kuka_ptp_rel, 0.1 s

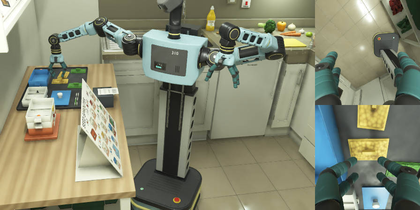R joints 72 122 -102 63 -61 71 -6, 78 -743 65, 10 6 -99, -50 87 0, 39, tips 19 -27 131, 19 27 131, -19 27 131, -19 -27 131. L joints 34 110 8 132 -47 107 -51, 259 309 325, 0 0 -100, -8 -100 0, 112, tips 19 66 131, 19 -66 131, -19 -66 131, -19 66 131. Torso joints 704. Base. Camera 1600 519 927, -81 -31 -49, -38 92 4

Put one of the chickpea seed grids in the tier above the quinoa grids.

R: PTP_REL {A1 0.93, A2 -0.39, A3 -1.36, A4 -0.34, A5 0.00, A6 -0.67, A7 -0.19}
